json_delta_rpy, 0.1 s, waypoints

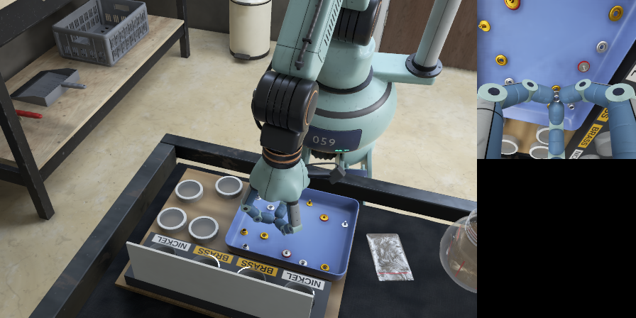R 445 -106 53, 1 0 -100, 93 -38 1, 7, tips 0 -12 132, 10 6 132, -10 6 132. Base. Camera 982 -84 668, -74 -12 -66, -16 99 0

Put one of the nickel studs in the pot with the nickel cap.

{"arm": {"position": {"x": 104.3, "y": 37.7, "z": 4.4}, "rotation": {"roll": -0.1, "pitch": 0.0, "yaw": 10.7}, "grip": 0.00, "thumb": {"thumb_x": 0.0, "thumb_y": 2.4, "thumb_z": -1.6}, "index": {"index_x": -3.7, "index_y": -2.1, "index_z": -2.5}, "middle": {"middle_x": 3.1, "middle_y": -1.6, "middle_z": -1.8}}, "base": {"forward": 0.2, "left": 0.5, "turn_left": 0.0}}
